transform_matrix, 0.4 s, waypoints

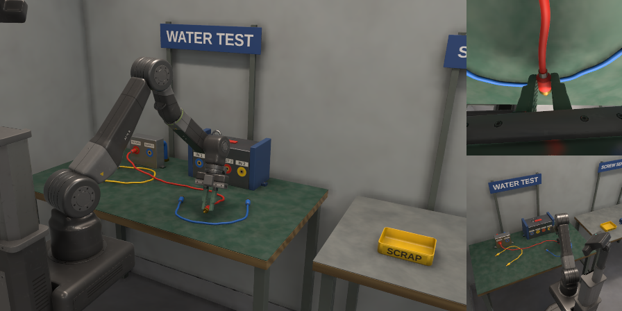R 467 -227 44, -42 -3 -91, 9 -100 -1, 17. Base. Camera -797 -866 712, 87 37 -32, 40 -92 2
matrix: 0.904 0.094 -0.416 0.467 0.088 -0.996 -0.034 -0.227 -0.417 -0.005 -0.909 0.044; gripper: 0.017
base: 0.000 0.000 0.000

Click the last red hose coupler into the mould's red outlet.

matrix: 0.765 0.538 -0.355 0.481 0.491 -0.843 -0.219 -0.207 -0.417 -0.007 -0.909 0.080; gripper: 0.000
